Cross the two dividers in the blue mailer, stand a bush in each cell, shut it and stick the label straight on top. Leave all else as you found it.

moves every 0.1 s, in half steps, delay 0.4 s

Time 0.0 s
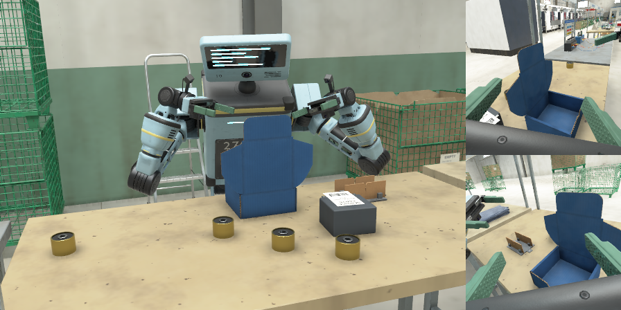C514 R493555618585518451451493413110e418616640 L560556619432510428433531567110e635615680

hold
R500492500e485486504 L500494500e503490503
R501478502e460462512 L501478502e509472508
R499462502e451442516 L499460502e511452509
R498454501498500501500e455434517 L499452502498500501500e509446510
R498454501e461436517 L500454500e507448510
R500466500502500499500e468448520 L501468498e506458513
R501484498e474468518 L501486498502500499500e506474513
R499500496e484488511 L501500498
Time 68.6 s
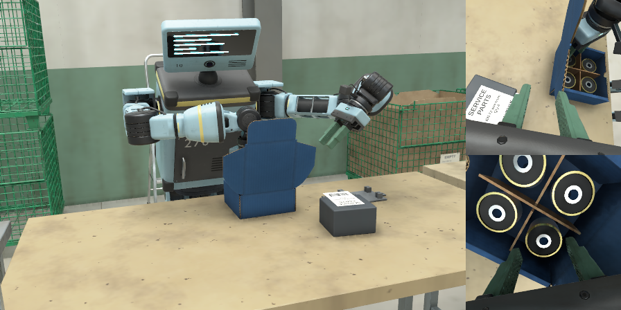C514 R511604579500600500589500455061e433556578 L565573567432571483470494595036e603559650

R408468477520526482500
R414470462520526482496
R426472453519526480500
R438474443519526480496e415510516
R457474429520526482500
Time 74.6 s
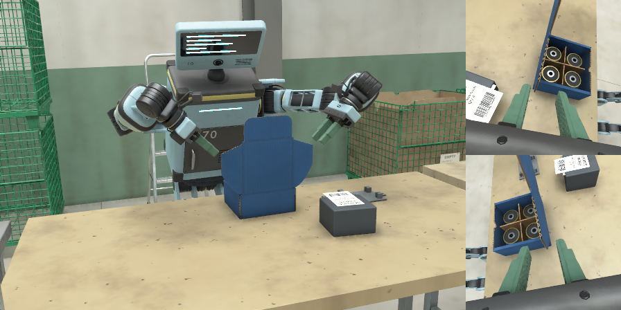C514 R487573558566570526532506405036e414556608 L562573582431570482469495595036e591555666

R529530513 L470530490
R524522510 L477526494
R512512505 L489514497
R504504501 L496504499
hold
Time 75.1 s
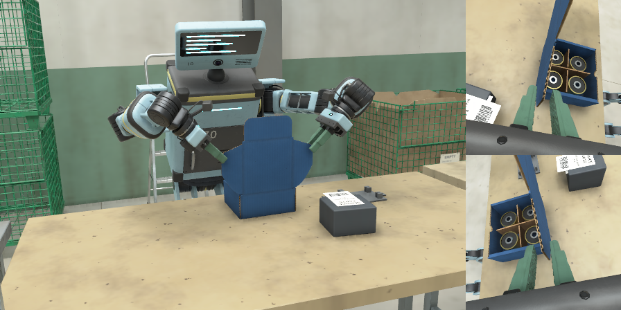C514 R495581561566571526532506405020e415561608 L553580578431571483472495596020e586557662

R500500500500500500480 L500500500498500501480
hold
hold
hold
L500500500502498499500
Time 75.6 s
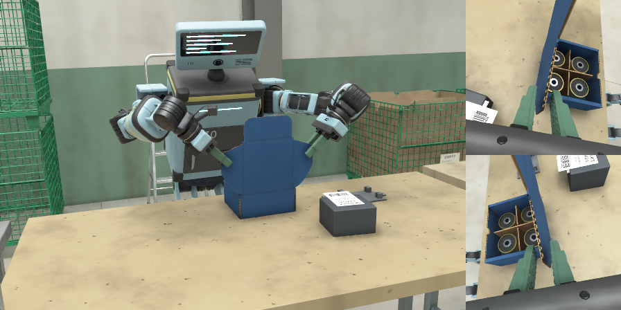C514 R497582562566570526532506405016e415562608 L552582577431571483472496596010e586559662

R499498504501508502500 L499500502502492499500
R498498507501518502500 L498500507499482498500
R497498511501526502500 L495500512499472498500
R498498515501532502500 L494500514499466498500
R498498515501536502500 L492500515499464498500
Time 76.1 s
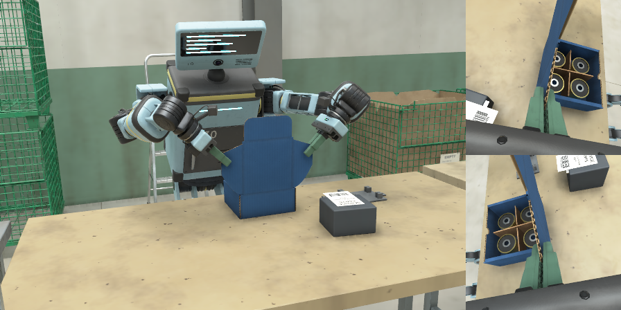C514 R497583562567571524529505404002e413562608 L552582577432571481469495595002e588559663

R499498517501538502500 L492502515500464500500
R501498516501538502500 L489502514500464500500
R501498516499538502500 L489502514499462498500
R503498516498538501500 L489502514499462498500e523478529
R503498516498538501500 L489502512499464498500
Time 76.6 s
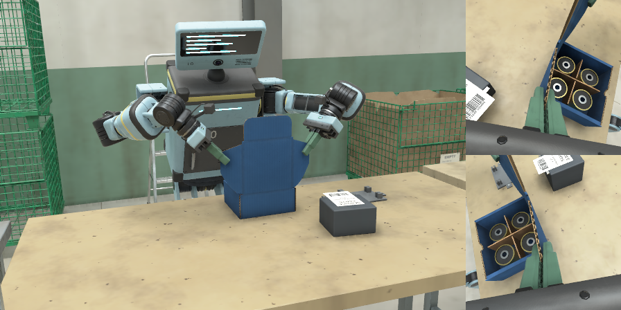C514 R496582565570571501498504400002e398564611 L550582580442571460440497580002e601561675

R504498515500536500500 L487504512499464498500
R504498515500536500500 L487504512499462498500
R505500517498538501500 L486504510498464499500
R507500517498538499500 L486506510498464499500
R506500515498536499500 L486506510498464499500
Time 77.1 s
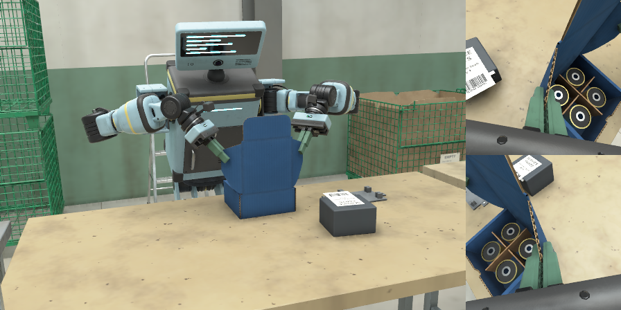C514 R497583570566571474463501407002e390562613 L547582584462570440415500553002e607556682

R508502514498536499500 L486506508498464499500
R508502514498538499500e533488491 L484506509498464501500
R508502514497538497500 L484506509496464501500
R508504514497536497500 L483508507496464499500
R510504514497536497500 L483508507496464501500
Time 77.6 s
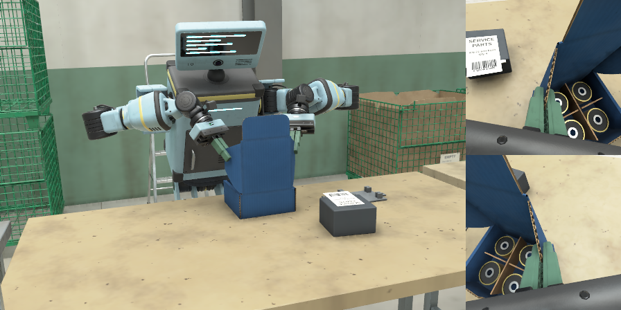C514 R498583574553568449432498427002e393560612 L544582586487567427402502520002e605554681

R510504514496538495500 L485508504496464501500
R508506514494536493500 L485510506492466500500
R503512518485524492500 L487516512485476498500
R496518522474512491500 L487520520476486495500e488518487
R493524525470506490500e502524499 L490526524470494490500e496522495
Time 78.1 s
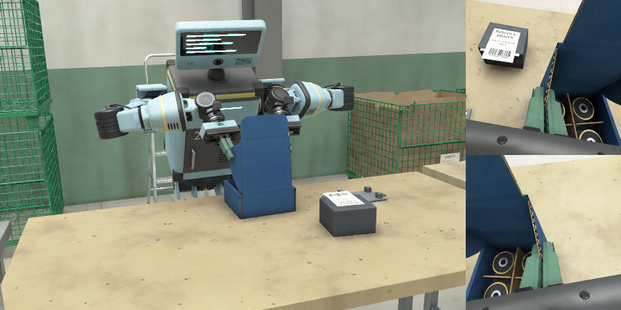C514 R501583578534562429410498456002e405560609 L540583588513561422401501484002e597553672

R495526524470502490500e502512499 L490528524470500490500e497524497
R500522523477500492500e514458498 L492524517477500492500e491490492
R501518516484500494500e531400499 L493520510484500494500e477444486
R502516514486498496500e550370508 L490520509486502496500e458404477
R499514511486498496500e568370520 L496518509486502494500e433382476
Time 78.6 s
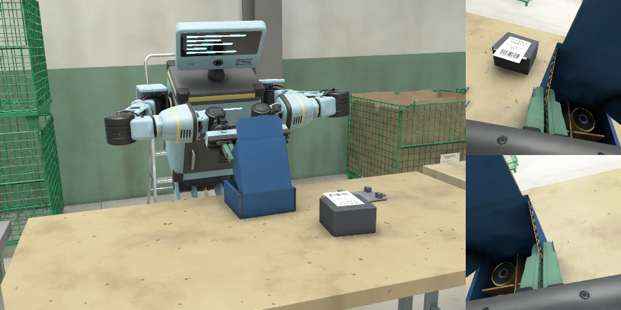C514 R500588585530538412406500467002e409565609 L536587594526538411404500472003e594558668

R498514509489498497500e579392527 L498518507488502493500e416394477
R495508506489500497500e573418531 L502514506490500495500e417416480
R497504503493500498500e546454522 L505510503e447452488
L504504499499498498500
L503504497502498499500
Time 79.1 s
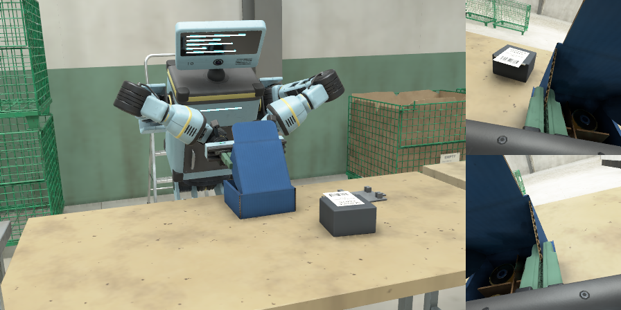C514 R499592588532520407406499467002e424536612 L535591597527520406404500472003e581535663

hold
hold
R500496500500500500512
hold
hold
R499502498 L503502497
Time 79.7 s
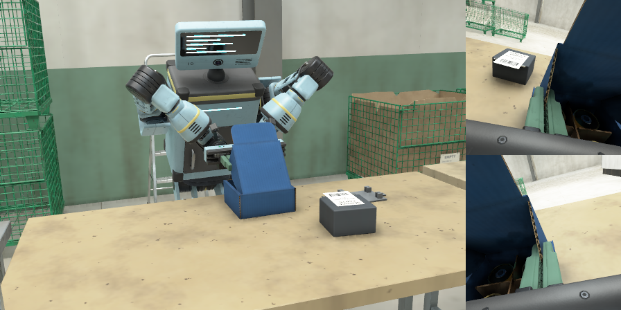C514 R499593588532517407406499467002e430530614 L535592598527517405404501473002e574529662

R498502501
R494498521
R486492539502502499500
R477484542511504495500e485486504
R470476532519508488503e462478505
R468474513525510484500
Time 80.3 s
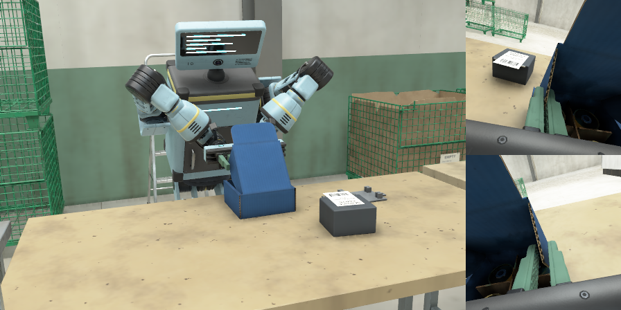C514 R498592590532517407406499467014e430530614 L535592598527517405404501473002e574529662

R472474498528512483504
R474474491530512483500
R478472490530512483504
R484470488530512483500e437486514
R492468486530512483504e448486515
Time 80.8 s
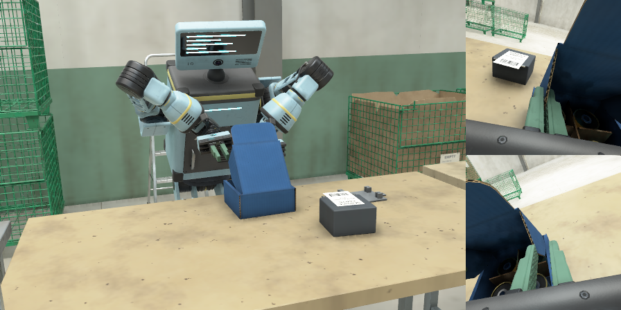C514 R490586596528531409404514476019e418526616 L535592598527517405404501473002e574529662

R501466483530512483500e460490514
R509464481530512481504e470492511
R511464480530512481500e476494509
R511464480528512483504
R511464482528510483500
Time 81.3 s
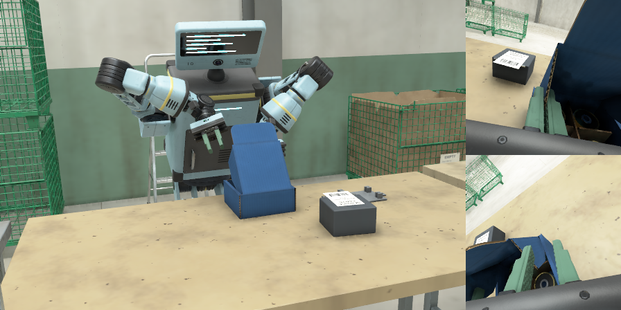C514 R486578593524552418406534494027e402522619 L535592598527517405404501473002e574529662

R513462482530510481504
R513464482530512483500
R519466486530512483507
R533468492530512483500
R549470496528512483509
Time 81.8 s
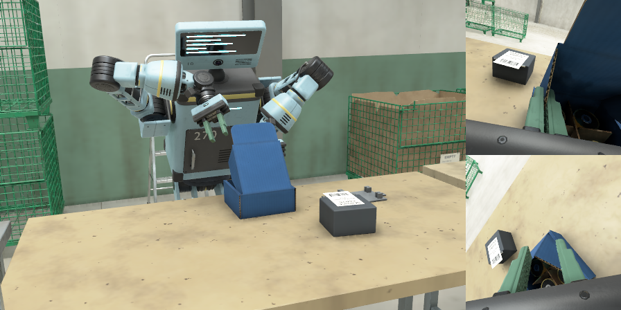C514 R490568588526570433414548517039e397522621 L535592598527517405404501473002e574529662

R566474504528512483500e552490493
R572480512528512483503e558492493
R558496527523508487500e544498495
R535520542517506493500
R511542545514502498500
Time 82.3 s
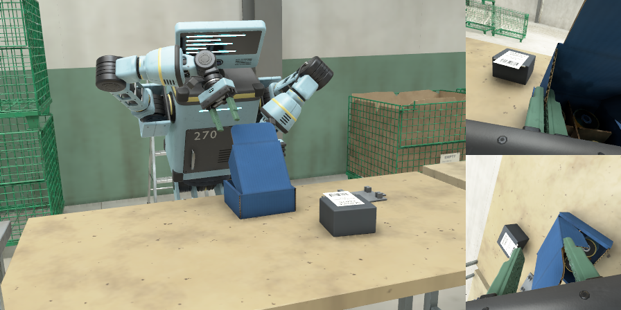C514 R501559586531582452426552541055e406521619 L535592598527517405404501473002e574529662

R497560538511500501500
R497574520511500503500
R502578499511500503500
R506566486511500503500
R506548479509500502500 L503500497500498500511
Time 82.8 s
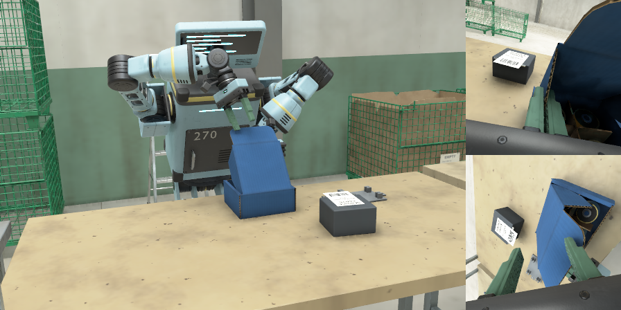C514 R508566596534587464431549553058e412522618 L535592598527517405404501473003e574529662

R506528484
hold
hold
L501500502
L495504518
